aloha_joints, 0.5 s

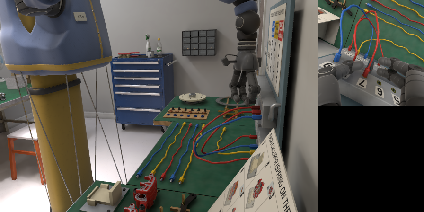R joints 100 20 -118 72 -74 11 22, 935 -175 239, 2 -12 -99, -51 86 -11, 32, tips 0 -29 160, 15 27 160, -15 25 160. Torso joints 843. Base. Camera 1048 -1067 499, -42 86 -29, 90 43 -5
[1.753, 0.343, -2.055, 1.264, -1.296, 0.193, 0.381, 0.21, 0.000, -0.029, 0.160, 0.015, 0.027, 0.160, -0.015, 0.025, 0.160, 0.843, 0.000, 0.000, 0.000]

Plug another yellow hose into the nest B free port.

[1.816, 0.351, -2.100, 1.517, -1.220, 0.195, 0.324, 0.23, 0.000, -0.030, 0.159, 0.015, 0.027, 0.160, -0.015, 0.027, 0.160, 0.843, 0.000, 0.000, 0.000]
